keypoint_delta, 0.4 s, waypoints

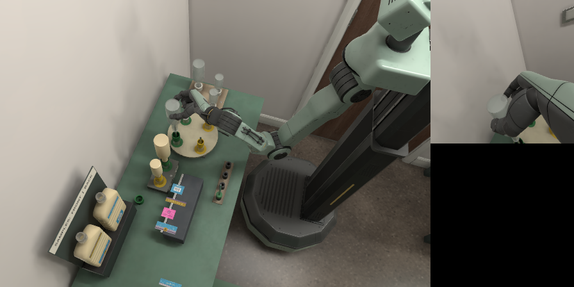R -102 1059 706, -82 58 4, 4 -1 100, 32, tips 20 21 149, 19 89 150, 8 54 76, -14 52 68. Base. Camera 1361, 4 88 47, 100 -5 0

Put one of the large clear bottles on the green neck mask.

R501539499500500516499500486t502522496i503480496m500500500r500500500 B500500500
